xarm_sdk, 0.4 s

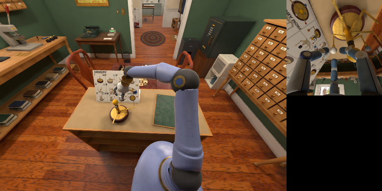R 512 366 190, 6 42 -91, -78 58 22, 32, tips 0 -24 147, 21 12 146, -21 12 146. Base. Camera 19 156 740, 68 4 -74, 6 -100 0
arm.set_servo_cartesian([511.5, 366.2, 190.4, 166.6, 21.5, -131.6])
arm.set_gripper_position(193)
arm.move_thumb(0.0, -24.2, 146.8)
arm.move_index(21.2, 11.8, 146.2)
arm.move_middle(-20.9, 11.8, 146.3)
base.move(0.0, 0.0, 0.0)

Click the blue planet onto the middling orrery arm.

arm.set_servo_cartesian([493.7, 309.9, 223.8, 167.3, 21.8, -136.0])
arm.set_gripper_position(194)
arm.move_thumb(0.0, -24.1, 146.8)
arm.move_index(21.5, 11.8, 146.2)
arm.move_middle(-21.2, 12.2, 146.3)
base.move(0.0, -0.1, 0.0)
